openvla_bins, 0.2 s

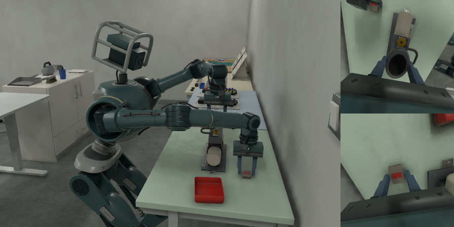R 302 229 1196, 1 96 29, -98 -4 18, 43. L 202 26 1313, 1 95 30, -98 -5 18, 54. Base. Camera 598, 0 -95 -30

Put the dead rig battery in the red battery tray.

128 128 128 128 128 128 68 128 128 128 128 128 128 102 128 128 128
